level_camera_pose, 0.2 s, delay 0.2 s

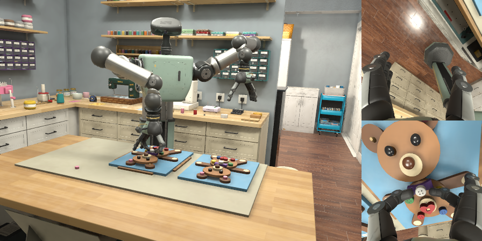R -113 412 1328, 0 100 0, -80 0 60, 29, tips 0 -25 129, 23 91 139, 0 21 131, -23 88 139. L 342 190 1663, 0 100 0, -95 0 -31, 126, tips 0 76 145, 23 -74 147, 0 -74 147, -23 -74 147. Base. Camera 1324, 1 19 98, 100 -4 0
R472603582500600500420500560029t500500500i500500500m500500500r500500500 L586548666500600500405500469126t500500500i500500500m500500500r500500500 B500500500

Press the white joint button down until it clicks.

R472603581500600500420500560029i500511491r500513491
